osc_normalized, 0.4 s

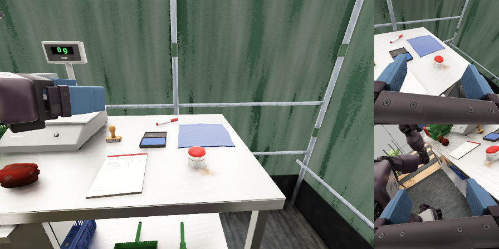R 454 -332 243, 25 96 -15, 92 -28 -27, 94. L 592 159 301, 75 -64 -15, -65 -76 -2, 94. Camera 295 -6 365, 92 -6 -39, -6 -100 0

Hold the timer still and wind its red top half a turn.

[0.080, 0.045, -0.011, -0.042, -0.011, 0.027, -0.70, 0.056, -0.045, -0.029, 0.029, 0.011, -0.055, -0.79]
